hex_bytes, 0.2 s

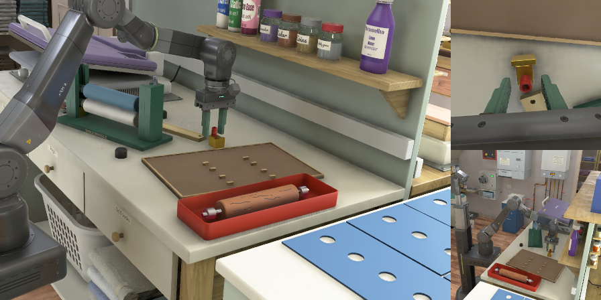R 5 528 1554, 0 100 0, -78 0 -62, 44. Camera 570, 3 35 94, 100 -7 0

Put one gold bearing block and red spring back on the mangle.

7FB7FD8A48008008009AB
